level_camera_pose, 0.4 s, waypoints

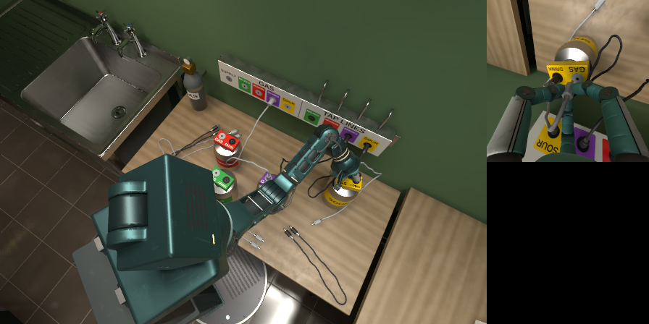R 367 1013 397, 35 94 2, -57 20 80, 12, tips 0 -14 149, 14 8 150, -12 7 149. Base. Camera 1293, -2 91 41, 100 2 0
R592753349535594502443520580012t500500500i500500500m500500500 B500500500

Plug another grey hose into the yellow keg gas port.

R592757349526597502441515580020t500524485i468482473m532481473
